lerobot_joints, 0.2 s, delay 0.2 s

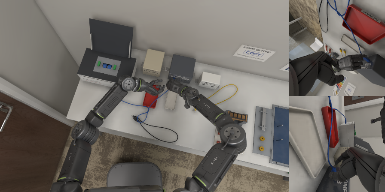R joints 89 50 -124 81 -2 6 40, 646 -261 46, 66 -12 -74, 23 97 4, 14, tips 13 21 105, 13 59 105, 5 36 62, -8 34 55, -18 33 50. L joints 62 -1 -53 57 95 -60 -164, 598 -186 171, 55 -81 -21, 78 41 47, 10, tips 13 -23 104, 13 -55 106, 5 -36 62, -8 -34 55, -18 -33 50. Torso joints 762. Base. Camera 218 -74 1159, 31 -2 -95, -4 -100 1
{"right_j1.pos": 89.4, "right_j2.pos": 49.6, "right_j3.pos": -123.9, "right_j4.pos": 80.5, "right_j5.pos": -2.3, "right_j6.pos": 5.7, "right_j7.pos": 40.2, "right_grip.pos": 18, "right_thumb_x.pos": 12.8, "right_thumb_y.pos": 20.5, "right_thumb_z.pos": 104.9, "right_index_x.pos": 12.7, "right_index_y.pos": 58.8, "right_index_z.pos": 105.2, "right_middle_x.pos": 5.3, "right_middle_y.pos": 36.3, "right_middle_z.pos": 62.3, "right_ring_x.pos": -8.0, "right_ring_y.pos": 33.8, "right_ring_z.pos": 55.5, "right_little_x.pos": -17.9, "right_little_y.pos": 32.7, "right_little_z.pos": 49.9, "left_j1.pos": 61.8, "left_j2.pos": -1.5, "left_j3.pos": -53.2, "left_j4.pos": 56.9, "left_j5.pos": 95.1, "left_j6.pos": -59.9, "left_j7.pos": -163.6, "left_grip.pos": 12, "left_thumb_x.pos": 12.7, "left_thumb_y.pos": -23.4, "left_thumb_z.pos": 104.2, "left_index_x.pos": 12.9, "left_index_y.pos": -55.4, "left_index_z.pos": 105.6, "left_middle_x.pos": 5.4, "left_middle_y.pos": -36.3, "left_middle_z.pos": 62.3, "left_ring_x.pos": -8.3, "left_ring_y.pos": -34.3, "left_ring_z.pos": 55.1, "left_little_x.pos": -18.4, "left_little_y.pos": -33.1, "left_little_z.pos": 49.7, "t1.pos": 761.9, "forward.pos": 0.0, "left.pos": 0.0, "turn_left.pos": 0.0}

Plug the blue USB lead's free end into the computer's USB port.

{"right_j1.pos": 88.9, "right_j2.pos": 49.3, "right_j3.pos": -123.5, "right_j4.pos": 79.9, "right_j5.pos": -2.3, "right_j6.pos": 5.9, "right_j7.pos": 39.9, "right_grip.pos": 9, "right_thumb_x.pos": 12.7, "right_thumb_y.pos": 26.5, "right_thumb_z.pos": 103.8, "right_index_x.pos": 12.7, "right_index_y.pos": 54.8, "right_index_z.pos": 105.1, "right_middle_x.pos": 5.1, "right_middle_y.pos": 36.8, "right_middle_z.pos": 61.8, "right_ring_x.pos": -8.0, "right_ring_y.pos": 33.8, "right_ring_z.pos": 55.0, "right_little_x.pos": -17.7, "right_little_y.pos": 32.8, "right_little_z.pos": 49.5, "left_j1.pos": 61.8, "left_j2.pos": -1.5, "left_j3.pos": -53.2, "left_j4.pos": 56.9, "left_j5.pos": 95.1, "left_j6.pos": -59.9, "left_j7.pos": -163.6, "left_grip.pos": 12, "left_thumb_x.pos": 12.8, "left_thumb_y.pos": -23.2, "left_thumb_z.pos": 104.2, "left_index_x.pos": 12.3, "left_index_y.pos": -54.8, "left_index_z.pos": 105.5, "left_middle_x.pos": 5.4, "left_middle_y.pos": -36.3, "left_middle_z.pos": 62.5, "left_ring_x.pos": -8.3, "left_ring_y.pos": -34.3, "left_ring_z.pos": 54.4, "left_little_x.pos": -18.0, "left_little_y.pos": -33.2, "left_little_z.pos": 49.0, "t1.pos": 761.9, "forward.pos": 0.1, "left.pos": 0.0, "turn_left.pos": 0.0}
